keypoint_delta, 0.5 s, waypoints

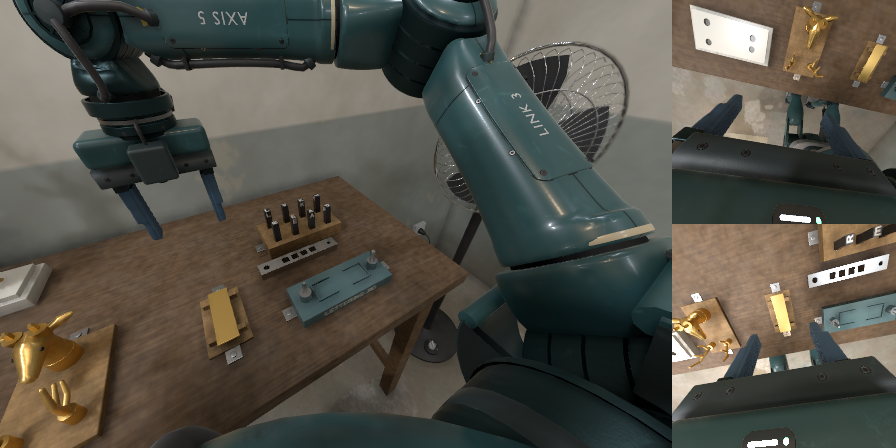R -203 192 256, 0 100 0, 86 0 51, 69. L -384 106 9, 0 100 0, 86 0 52, 110. Base. Head -31 38. Camera 1197, 0 62 79, 100 0 0

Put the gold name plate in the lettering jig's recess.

R500604474511500505492501493 L500500500 B500500500 E503499
